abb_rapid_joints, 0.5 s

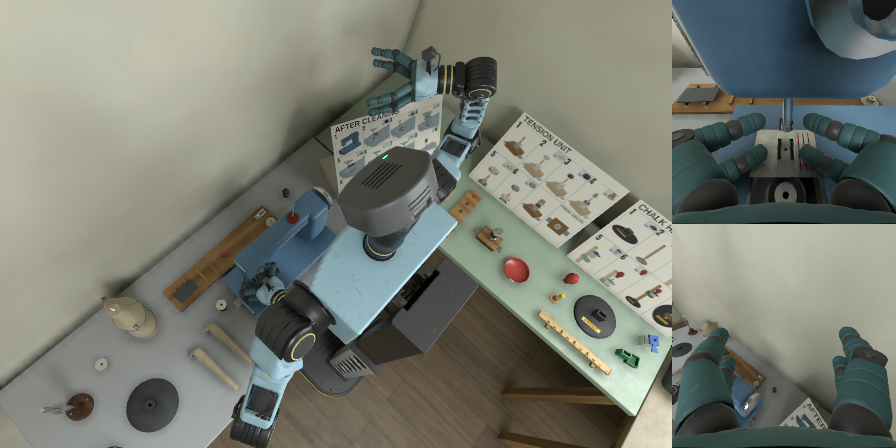R joints 13 61 65 142 -65 89 -78, 303 -266 614, 78 56 -28, 61 -79 10, 112, tips 19 -66 131, 19 66 131, -19 66 131, -19 -66 131. L joints -24 43 -56 118 107 60 10, 314 151 71, 91 -1 -40, -1 -100 0, 32, tips 19 24 109, 19 -24 109, -19 -24 109, -19 24 109. Torso joints 806. Base. Camera -2 308 1290, 18 -35 -92, -73 -68 12
T_ROB_R: MoveAbsJ [12.8,60.9,65.4,141.6,-65.4,88.9,-78.5], vmax, fine, tool0;
T_ROB_R: g_MoveTo 111.7;
T_ROB_R: Set_thumb [18.6,-65.9,131.2];
T_ROB_R: Set_index [18.6,65.7,131.2];
T_ROB_R: Set_middle [-18.6,65.7,131.2];
T_ROB_R: Set_ring [-18.6,-65.7,131.2];
T_ROB_L: MoveAbsJ [-23.9,42.7,-55.9,118.1,107.5,59.9,9.9], vmax, fine, tool0;
T_ROB_L: g_MoveTo 31.9;
T_ROB_L: Set_thumb [18.6,24.2,109.0];
T_ROB_L: Set_index [18.6,-23.9,108.9];
T_ROB_L: Set_middle [-18.6,-24.1,108.9];
T_ROB_L: Set_ring [-18.6,23.9,109.1];
Set_torso [805.8];
Set_base [0.0,0.0,0.0];

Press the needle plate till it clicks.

T_ROB_R: MoveAbsJ [12.8,61.0,65.2,141.5,-65.5,88.7,-78.5], vmax, fine, tool0;
T_ROB_L: MoveAbsJ [-23.5,42.1,-56.0,116.2,107.1,59.2,11.0], vmax, fine, tool0;
T_ROB_L: g_MoveTo 32.0;
T_ROB_L: Set_thumb [18.6,24.9,109.2];
T_ROB_L: Set_index [18.6,-23.8,108.7];
T_ROB_L: Set_middle [-18.6,-23.8,108.5];
T_ROB_L: Set_ring [-18.6,24.5,109.7];
